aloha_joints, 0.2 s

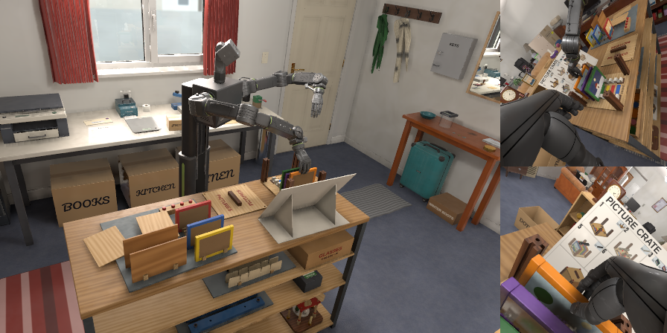R joints 100 8 -122 71 68 -65 101, 649 -52 166, 2 1 -100, 90 -44 1, 9, tips 13 28 105, 18 50 106, 4 50 106, -11 49 102, -23 46 92. L joints 105 69 -92 85 124 -80 -53, 508 345 341, 0 0 -100, -35 94 0, 81, tips 13 10 103, 18 -89 104, 3 -90 105, -11 -90 102, -24 -88 86. Torso joints 825. Base. Camera 1178 -1653 1079, -41 77 -48, 86 51 9
[1.841, 1.211, -1.614, 1.480, 2.160, -1.396, -0.931, 1.00, 0.013, 0.010, 0.103, 0.018, -0.089, 0.104, 0.003, -0.090, 0.105, -0.011, -0.090, 0.102, -0.024, -0.088, 0.086, 1.739, 0.145, -2.126, 1.245, 1.193, -1.133, 1.756, 0.12, 0.013, 0.028, 0.105, 0.018, 0.050, 0.106, 0.004, 0.050, 0.106, -0.011, 0.049, 0.102, -0.023, 0.046, 0.092, 0.825, 0.000, 0.000, 0.000]

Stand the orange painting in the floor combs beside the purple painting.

[1.841, 1.212, -1.614, 1.481, 2.160, -1.395, -0.931, 1.00, 0.013, 0.010, 0.103, 0.018, -0.089, 0.104, 0.003, -0.090, 0.105, -0.011, -0.090, 0.102, -0.024, -0.088, 0.086, 1.695, 0.148, -2.103, 1.237, 1.138, -1.140, 1.773, 0.00, 0.013, 0.043, 0.099, 0.017, 0.042, 0.103, 0.003, 0.045, 0.104, -0.010, 0.047, 0.102, -0.023, 0.047, 0.092, 0.825, 0.000, 0.000, 0.000]
